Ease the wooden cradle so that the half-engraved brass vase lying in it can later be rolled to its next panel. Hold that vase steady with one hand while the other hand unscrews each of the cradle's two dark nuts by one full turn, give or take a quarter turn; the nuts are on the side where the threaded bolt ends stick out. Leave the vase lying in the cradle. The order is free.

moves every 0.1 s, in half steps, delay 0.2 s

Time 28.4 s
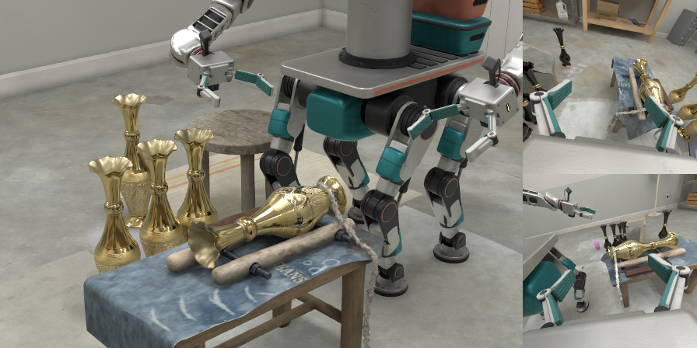C523 R490658736558525422420498440144e483622863 L585652642426543449444502583144e668585741

hold
Re480492504
Re448480511
R500500500e420468515
Re410460512
Re410458506
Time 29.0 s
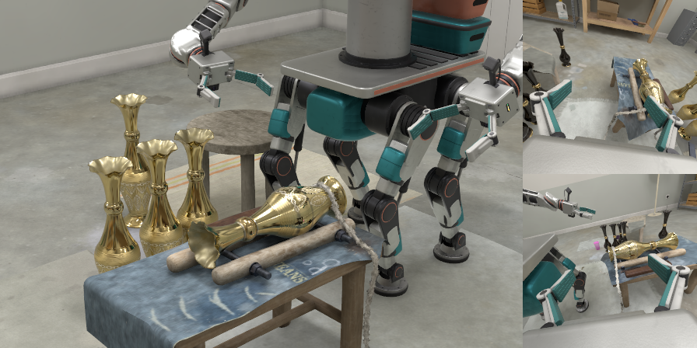C523 R491658736558525423420498440144e480620864 L585652642426543449444502583144e668585742

Re414458501
Re418460496
Re423460491
Re427462486
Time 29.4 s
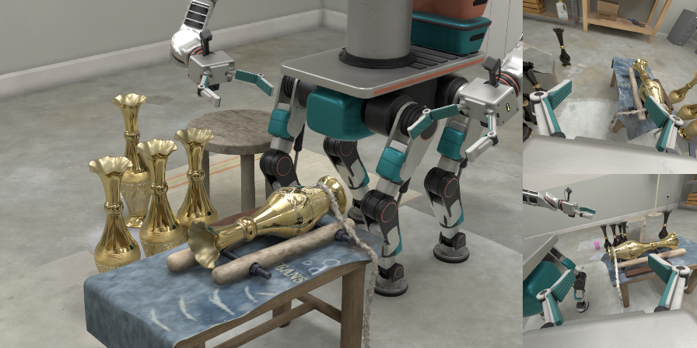C523 R491658736558525422420498440144e464614865 L585652642426543449444502583144e668585742

Re434464484
Re439466481
R500500500500500500460e443468481 L500500500500500500460
R500504485505504497460e459482477 L496506501504494499460
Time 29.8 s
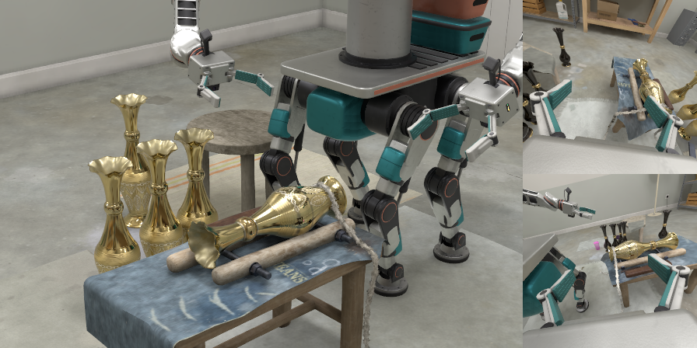C523 R491658736558525422420498440144e452607863 L585652642426543449444502583144e668585742

R499510468511510493460e475500472 L489514503511488499460
R499512456514516488460e487512469 L482520503516484496460
R499512454514516488460 L482518505515482498460
R499512456514516488470 L479512502513482500460
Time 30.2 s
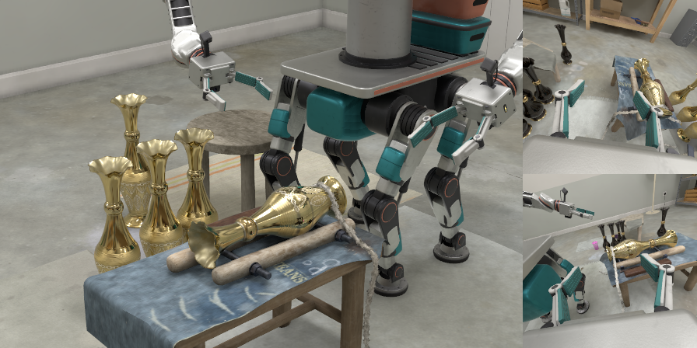C523 R490659733556526421418502443109e444604860 L584654642428545447441499581098e669584740

R498512458514516490500 L480512504513482500465e561424307
R499516448517520486500 L477520506517478499500e542442300
R500520431522524484500 L477530508524472497500
R500524418527528481500 L474536509528468496500
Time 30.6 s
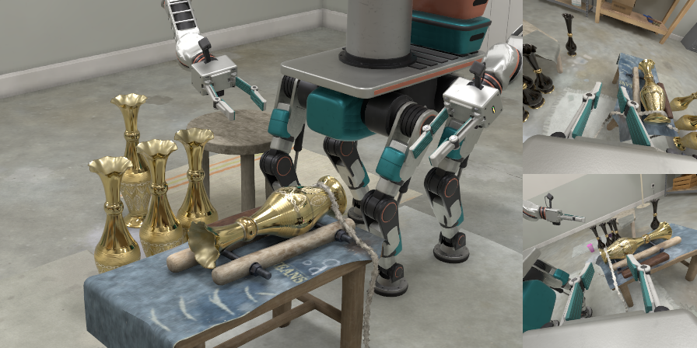C523 R490661725550529418413513452072e442606854 L580656643434550444433493574035e680574718

R499526414529530480500 L470538508529466494500
R499528414530532478500 L470540510530466492500
R497528415530532478500e457486374 L467536511531466495500
R499528416529532480500e473490377 L467538511531466495500
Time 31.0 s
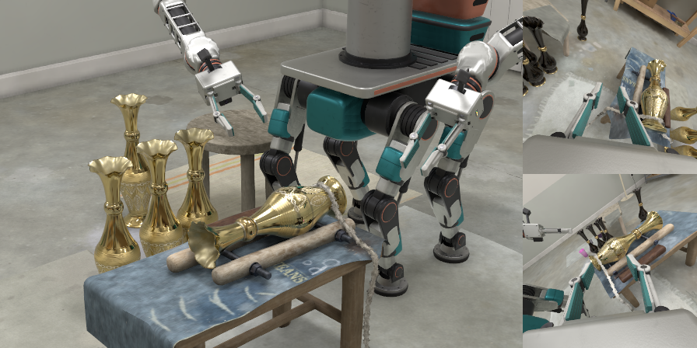C523 R490665711540536416410530469072e435606839 L575662644446560441420484558034e680574696

R499530416529532480500 L465536510531466495500
R499528416529532480500 L465536510531466495500
R499528416530532478500 L467536513531466495500
R499526414530530478500 L467536513530464497500
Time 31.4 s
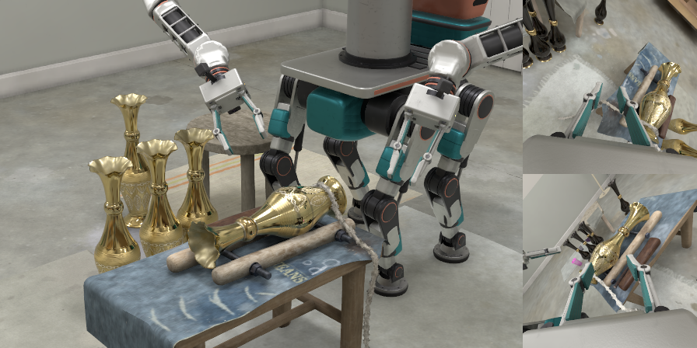C523 R490670696529545416411545493072e429605818 L569669646460572443409478536034e674587693

R501526415530530478500 L465536512530464497500
R501528415529532480500 L465536512530466497500
R500526416529532480500 L465536510530466497500
R500526416529532480500 L465534510530466497500
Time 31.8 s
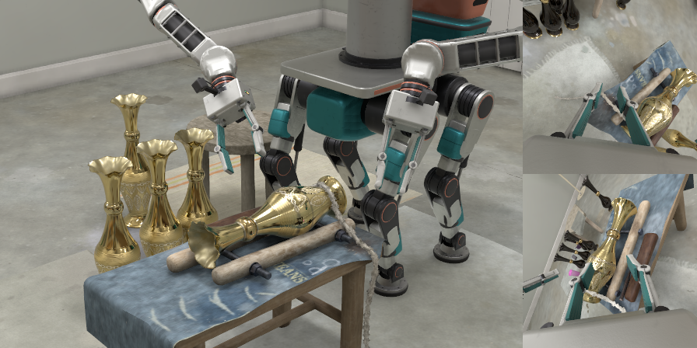C523 R490675681521556420419556517072e430604799 L564675648473582450404476512034e664604697

R500526416530532478500 L463534512530466497500
R501526415530532478500 L463534512530466497500
R501528415530532478500 L465536512530464497500
R500524425527528481500 L465534512530464497500
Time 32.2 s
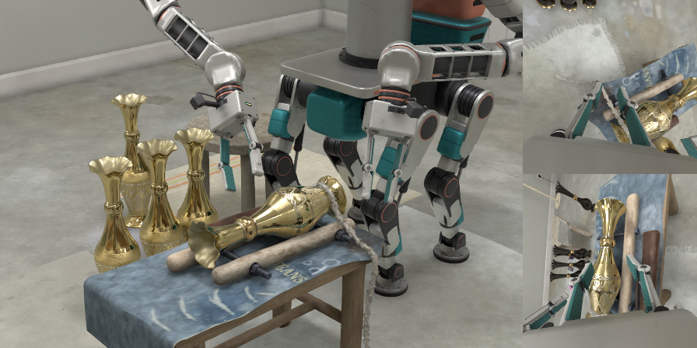C523 R490680667514567427432560542072e436603781 L557681650484591461403478488034e650618703

R501518442521522486500 L465534512531466495500
R500510465513514491500 L465534512529466494500
R500504481 L465534512529466494500
L464534514528466496500
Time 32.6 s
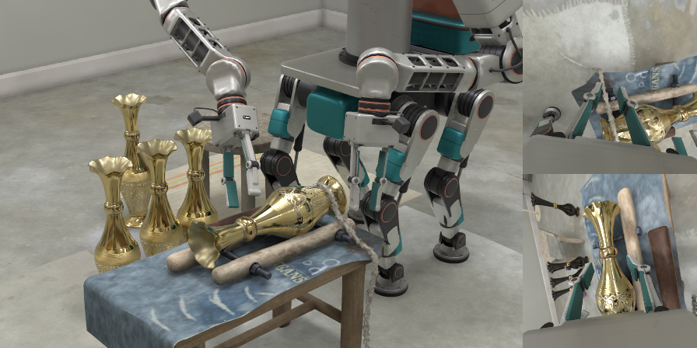C523 R489684654511576435447560560072e444598764 L551687652493597476408484465034e632629708

L465532512528466496500
L467530511526470497500
L474524509521474498500
L484516505513484498500
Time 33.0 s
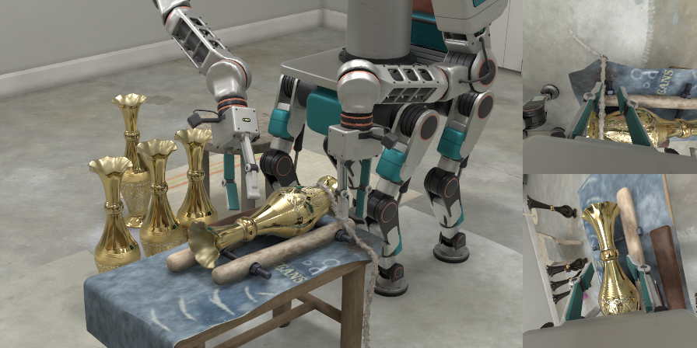C523 R489684653511576436449559562072e446597761 L545693654499600492417495445034e614635711

hold
hold
hold
R501510490 L502506501500496500478
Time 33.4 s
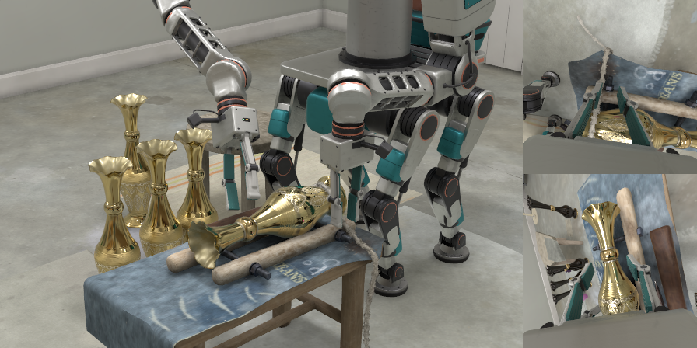C523 R489684653511576436449559562072e446597761 L542696655500600500422500437034e605636712

R503522478 L502512501500494500500
R506534466 L502522501500492500500
R505538462 L502526499500494500500
R507540462 L502522499
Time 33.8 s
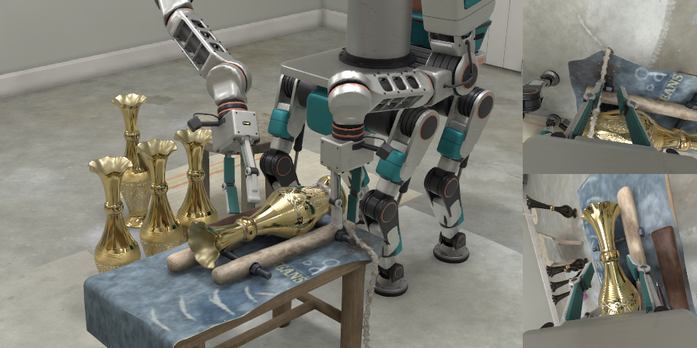C523 R490686651511576436449559562072e447598760 L543697655500600500424500435029e605636712

R507540464 L500516500500498500500
R504534472 L500510500
R502524480 L500504500500498500534
R502512488
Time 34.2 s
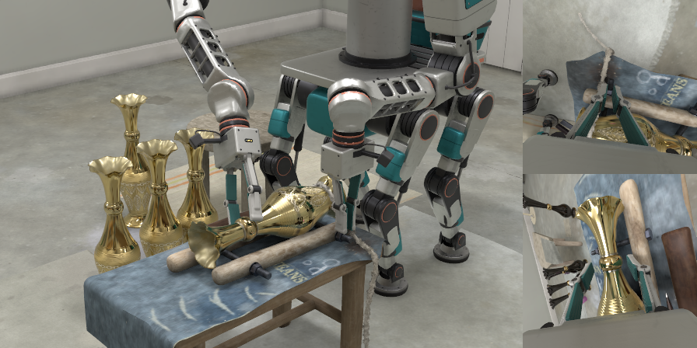C523 R491693644511576436449559562072e456599754 L543700655500600500425501434012e605636711

R502506494
hold
R500502500500500500464 L500502500500500500490
L500512500
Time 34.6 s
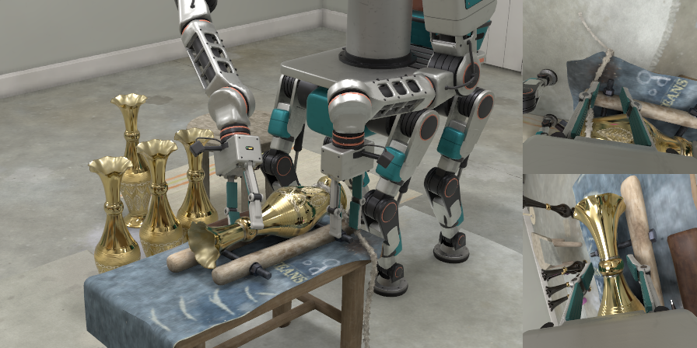C523 R491695642511576436449559562072e461599751 L543701655500600500426500433046e605636711

L500522500500500500485
L500528500
L500526500
L500518500
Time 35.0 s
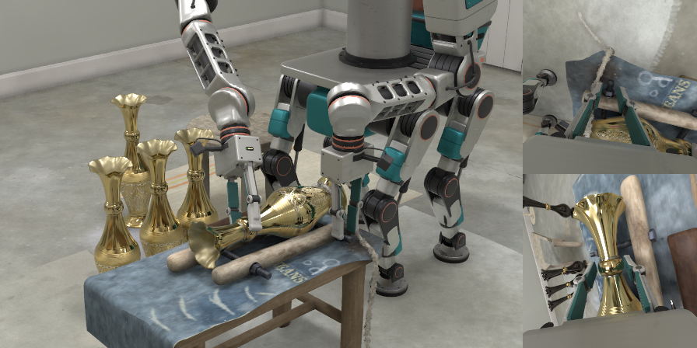C523 R491696642511576436449559562049e462599751 L543703655500600500426501433031e606636711

hold
R500498500
hold
hold
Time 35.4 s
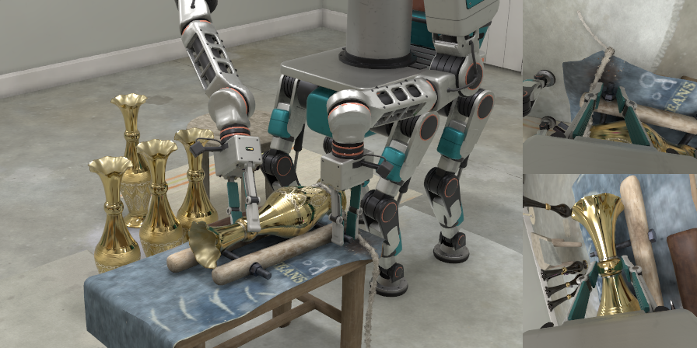C523 R491696642511576436449559562050e462599751 L543706655500600500426501433031e607636710

hold
hold
L500500500500500500479
hold
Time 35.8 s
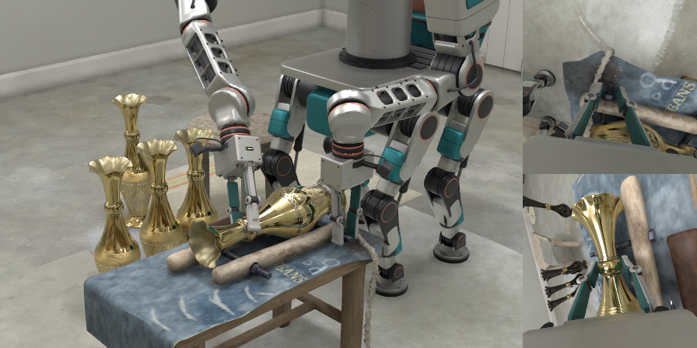C523 R491695642511576436448559562050e461599751 L543706655500600500426500433031e607636710

hold
hold
hold
L500500500506500494500e475504501
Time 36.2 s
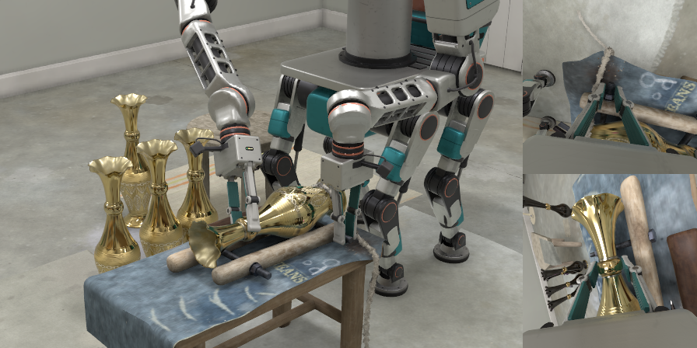C523 R491695642511576436448559562050e461599751 L543706655500600500426500433021e607636710

L498502499515500484500e445508483
L496502499523500473500e422508460
L497502497528500469500e419504442
L497502497529500467500e421498436
L497502497529500467500e421494436
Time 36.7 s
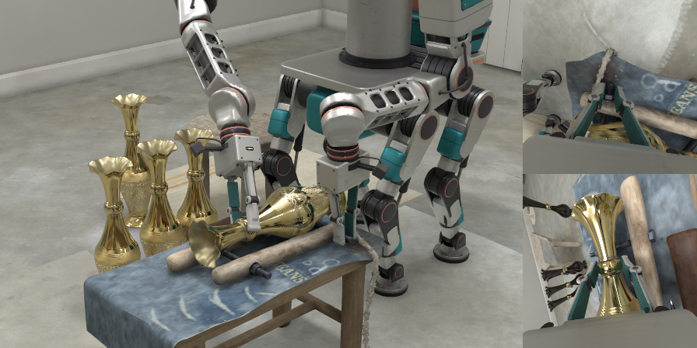C523 R491695642511576436449559562050e461600751 L543706655508599507426511434021e599637707

L496502499526500470500e430490441
R500500500502500499500 L498502499522500475510
L498502499515500484509
R502498501
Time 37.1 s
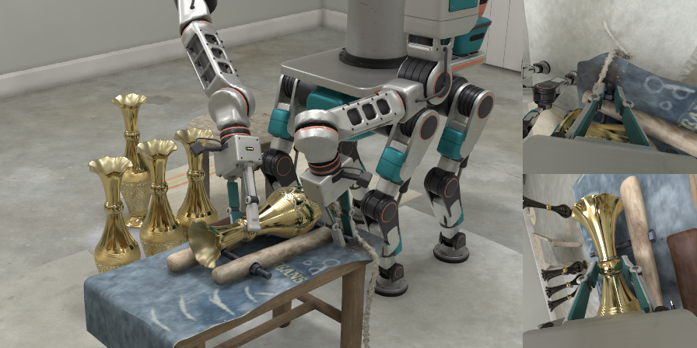C523 R491695642511576436449559562050e461600751 L542706654527593524431536438021e585636696

hold
hold
hold
hold
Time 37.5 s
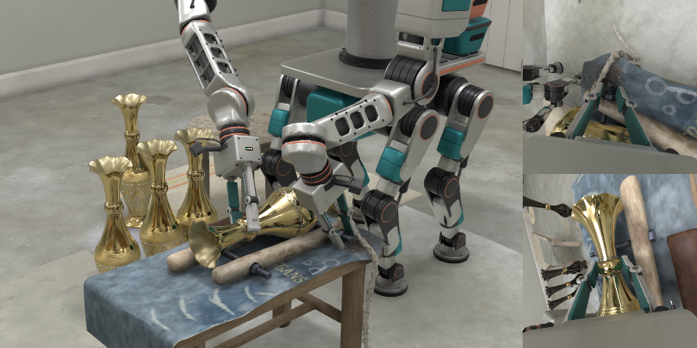C523 R491695642511576437449559562050e461599751 L542706654534589531434546441030e579635693

L502498499488500511500
L502496499478500525500
L506496502469500534500
L503498503467500538500
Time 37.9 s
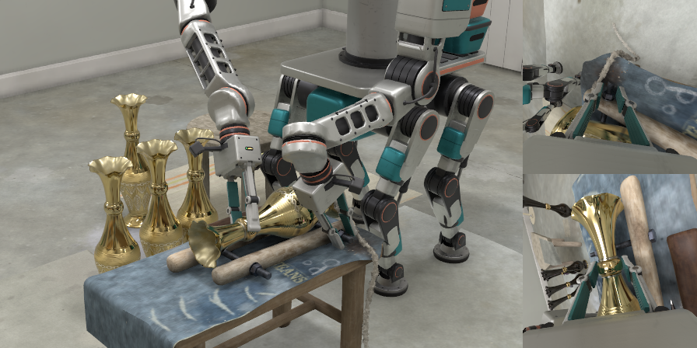C523 R491695642511577437449559562050e461599751 L542706654533590529433544440030e580635693

L503500505467500538500
L503500505467500538500
L505500504467500538500
L505500504467500538500
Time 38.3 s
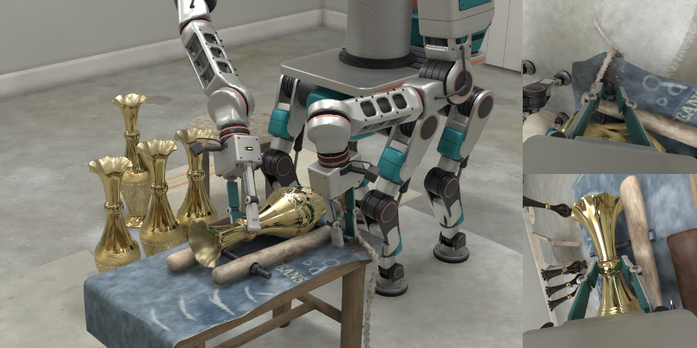C523 R491695642511577437449559562050e461599751 L543706655513599511427517434030e601636698

L505500504467500538500
L503500505467500538500
L501502502468500536500
L501502502471500533500
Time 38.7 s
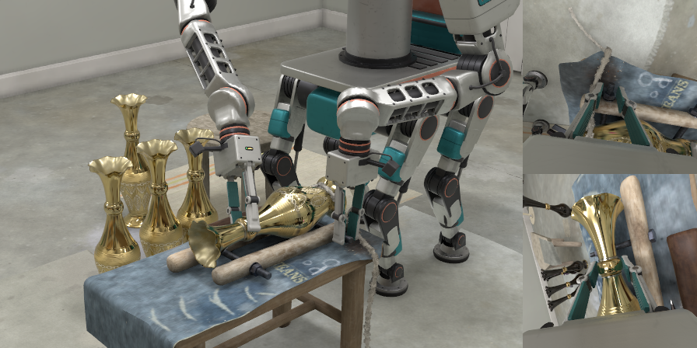C523 R491695642511577437449559562050e461599751 L544706655491599492426488434030e622633703

L502502501480500523500
hold
R500500500
L498502499500500500480
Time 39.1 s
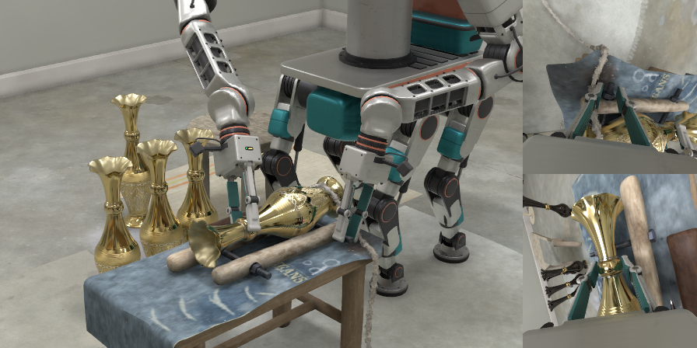C523 R491695642511577437449559562050e461599751 L544706656473593475431463438030e636627708

hold
hold
hold
hold
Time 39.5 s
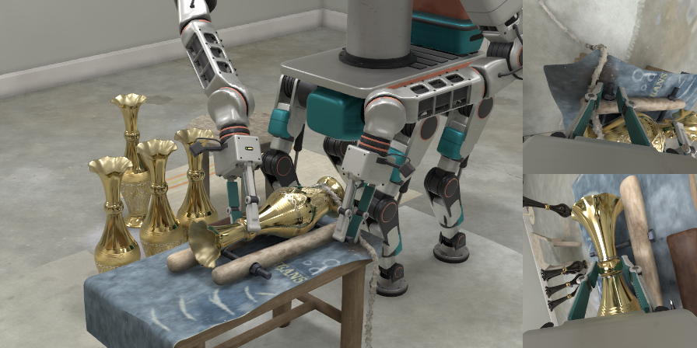C523 R491695642511577437449559562050e461599750 L544706656471592474431461439030e637626708

L500496500
L500496500501500498500
L500498500510500488500
L499498498522500477500
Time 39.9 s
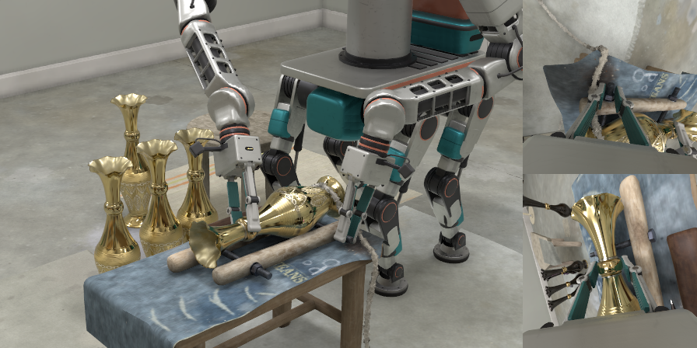C523 R491695642511577437449559562050e461599750 L544707656471592474431461438021e637626708

L497498497529500467500
L497498497532500464500
L497498497532498464500
L497498497534498464500
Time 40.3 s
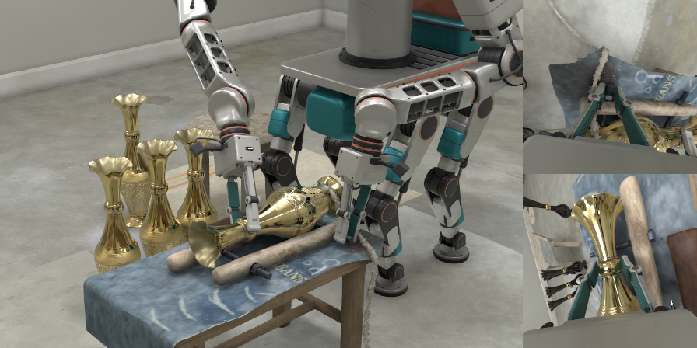C523 R491695642511576437449559562050e461599751 L544706655482597484428476436021e630630704

L497500497532498464500e380524476
L497500497532500464500
L497500497532500464500
L497500497532500464500
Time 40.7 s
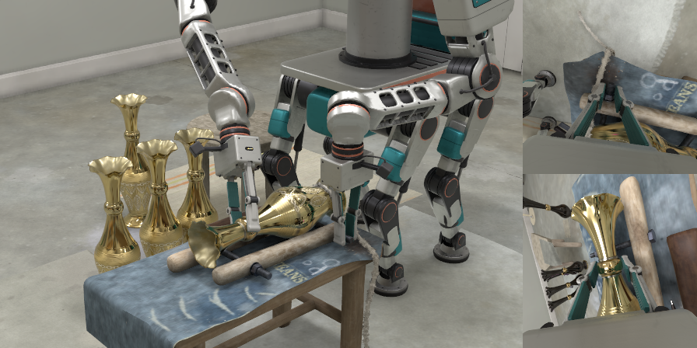C523 R491695642511576436449559563050e461600751 L543706655504600504426505433021e611635699

R502500501 L497500497532500464500
L497500497528500469510
L497500497519500479509
hold
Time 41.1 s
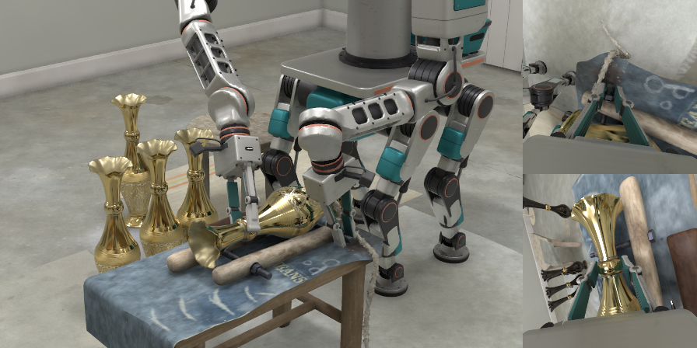C523 R491695642511577437449559563050e461599751 L542706654525594523430534437021e590636694

hold
L502500501498500501500
L502500501488500511500
L504498501478500525500
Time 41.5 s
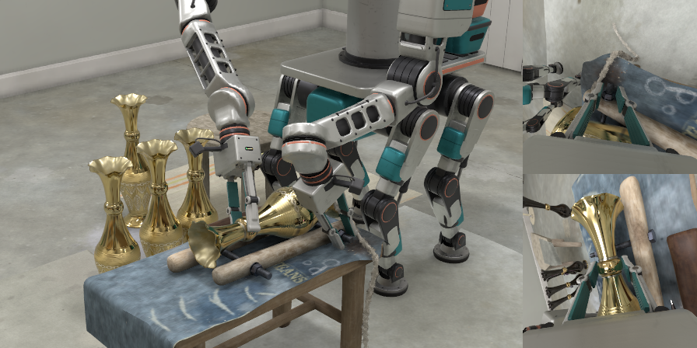C523 R491695642511577437449559562050e462599750 L542706654534589531433546441030e580635691

L503496503469500532500
L503496503467500538500
L503498505467500538500
L505500504467500538500
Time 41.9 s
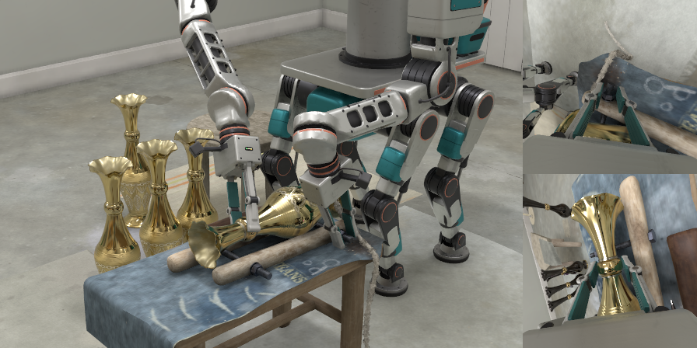C523 R491695642511577437449559563050e461599750 L543706654524595521429532437030e591636694

L505500504467500538500
L503500503467500538500
L503500503467500538500
L503500503467500538500
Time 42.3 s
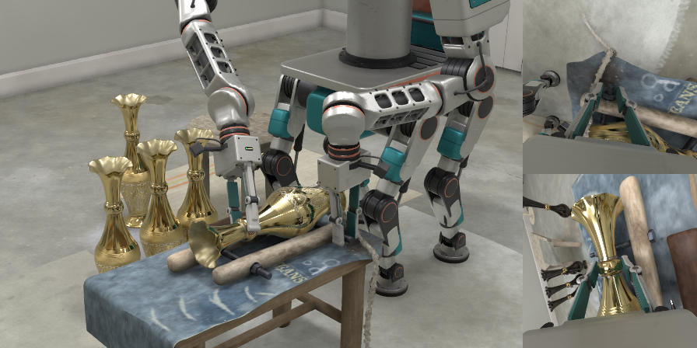C523 R491695642511577437449559563050e461599750 L543706655502600501425502433030e613635699

L503502505468500536500
L501502502471500533500
L499502502480500523500
hold
